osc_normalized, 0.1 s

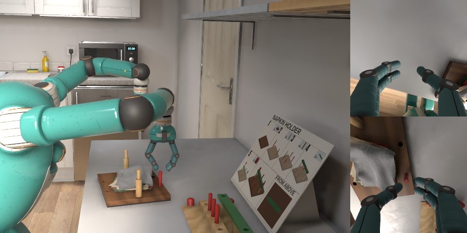R 509 -70 97, 1 0 -100, 100 -1 1, 25, tips 0 -21 145, 12 22 147, -12 20 147. L 471 290 145, -1 0 -100, 26 -97 0, 34, tips 0 26 146, 12 -25 147, -12 -25 146. Base. Camera 295 -1336 559, 19 96 -22, 98 -19 3

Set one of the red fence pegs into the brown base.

[0.031, 0.006, 0.006, 0.000, 0.000, 0.000, 0.59, 0.000, 0.000, 0.000, 0.000, 0.000, 0.000, 0.000, 0.000, 0.000, 0.000, 0.000, 0.000, 0.000, 0.000, 0.000, 0.46, 0.000, 0.000, 0.000, 0.000, 0.000, 0.000, 0.000, 0.000, 0.000, 0.000, 0.000, 0.000]
